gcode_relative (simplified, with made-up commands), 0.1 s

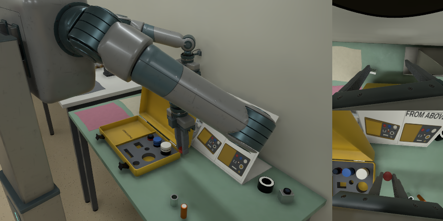R 395 -246 114, 10 -4 -99, -26 -96 1, 32. L 723 29 176, 0 0 -100, 0 -100 0, 128. Base. Camera -258 -808 743, 62 63 -47, 71 -70 1

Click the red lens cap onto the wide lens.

T1 G91 G1 X2.7 Y18.8 Z0.5 A0.0 B0.1 C0.6 S0.2
